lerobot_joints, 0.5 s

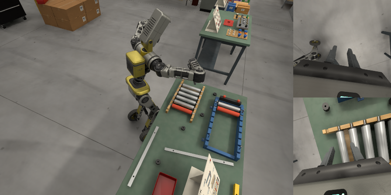R joints 111 58 -120 121 -106 85 119, 415 -301 132, 21 -31 -93, -82 -57 0, 50. L joints 105 55 -122 39 -69 84 66, 495 571 157, 1 0 -100, 100 -7 1, 34. Torso joints 417. Base. Camera -559 -1060 1155, 34 58 -74, 88 -48 2
{"right_j1.pos": 111.0, "right_j2.pos": 58.2, "right_j3.pos": -119.9, "right_j4.pos": 121.2, "right_j5.pos": -106.5, "right_j6.pos": 84.6, "right_j7.pos": 118.8, "right_grip.pos": 45, "left_j1.pos": 105.0, "left_j2.pos": 55.4, "left_j3.pos": -122.5, "left_j4.pos": 39.4, "left_j5.pos": -69.0, "left_j6.pos": 83.8, "left_j7.pos": 66.2, "left_grip.pos": 31, "t1.pos": 416.9, "forward.pos": 0.0, "left.pos": 0.0, "turn_left.pos": 0.0}

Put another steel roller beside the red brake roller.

{"right_j1.pos": 107.4, "right_j2.pos": 54.3, "right_j3.pos": -119.9, "right_j4.pos": 122.8, "right_j5.pos": -108.5, "right_j6.pos": 83.9, "right_j7.pos": 125.2, "right_grip.pos": 45, "left_j1.pos": 105.0, "left_j2.pos": 55.4, "left_j3.pos": -122.5, "left_j4.pos": 39.3, "left_j5.pos": -68.9, "left_j6.pos": 83.8, "left_j7.pos": 66.1, "left_grip.pos": 31, "t1.pos": 417.0, "forward.pos": 0.0, "left.pos": 0.0, "turn_left.pos": 0.0}
